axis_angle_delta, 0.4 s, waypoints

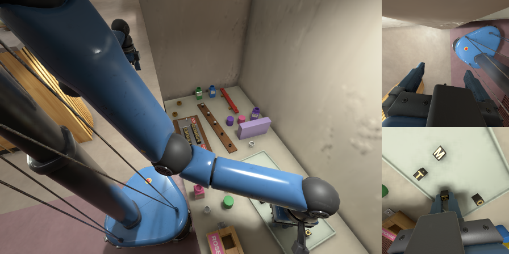R 358 -569 30, 0 1 -100, 73 -68 0, 17. L 300 329 143, 1 1 -100, -56 -83 -1, 94. Base. Camera 91 -536 629, 34 57 -75, 82 -57 -6

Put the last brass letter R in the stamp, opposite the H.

right position: 0.0 0.0 1.0; rotation: -0.81 -0.51 0.30 0.1; gripper: 0.0
left position: 0.0 0.0 0.0
base: 0.0 0.0 0.0
